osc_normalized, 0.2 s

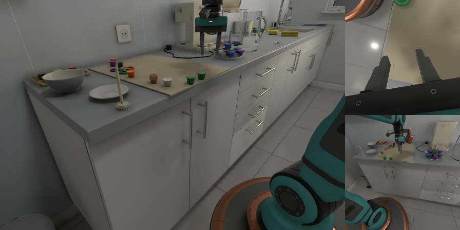R 475 -189 938, 0 -1 -100, 91 41 -1, 45. Camera 109 511 1085, 55 -69 -47, -79 -61 -3

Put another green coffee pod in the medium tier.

[-0.050, 0.239, -0.056, 0.000, 0.000, 0.000, 0.18]
